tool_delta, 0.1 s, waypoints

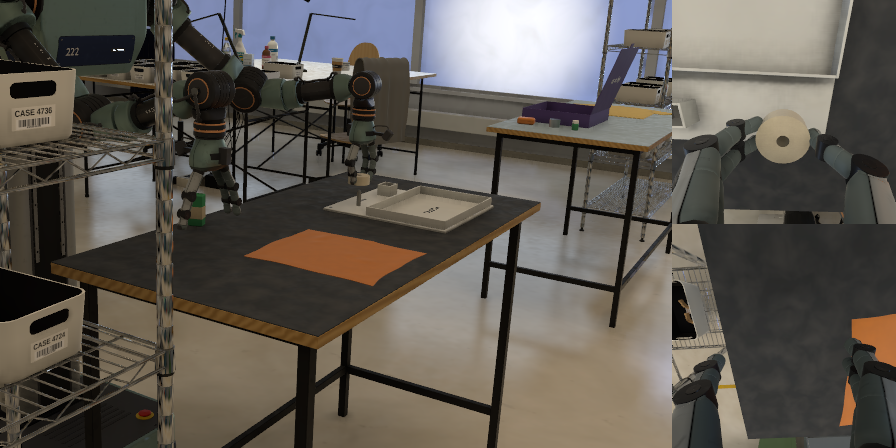R -222 411 1544, 0 100 0, 51 0 86, 126, tips 0 -75 146, 12 74 147, -12 74 147. L 83 447 2123, -1 100 0, -51 -1 -86, 46, tips 0 32 145, 12 -30 146, -12 -32 146. Base. Camera 533, 1 26 96, 100 -5 0

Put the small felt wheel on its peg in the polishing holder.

R500500500500500500500 L502499515501500500486t500484496i500511498m500514497 B500500500
